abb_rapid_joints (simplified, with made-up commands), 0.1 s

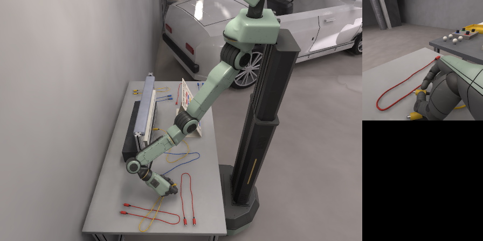R joints -38 38 36 39 -108 -77, 353 366 851, -48 -38 -79, -62 78 0, 2, tips 24 40 130, 24 67 131, 8 54 75, -13 52 67. Torso joints 730. Base. Camera 241 1040 1977, 7 -73 -68, -100 -9 -1
MoveAbsJ [-37.8,38.0,36.4,38.9,-108.1,-76.5], v10, fine, tool0;
g_MoveTo 1.6;
Set_thumb [23.8,40.2,129.6];
Set_index [24.4,67.5,131.2];
Set_middle [8.3,54.2,75.0];
Set_ring [-13.3,51.8,66.8];
Set_torso [730.0];
Set_base [0.0,0.0,0.0];

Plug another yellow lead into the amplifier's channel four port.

MoveAbsJ [-37.8,35.8,36.6,38.6,-106.6,-77.8], v200, fine, tool0;
g_MoveTo 0.6;
Set_thumb [25.0,50.7,124.3];
Set_index [25.9,59.2,126.7];
Set_middle [8.3,54.2,75.4];
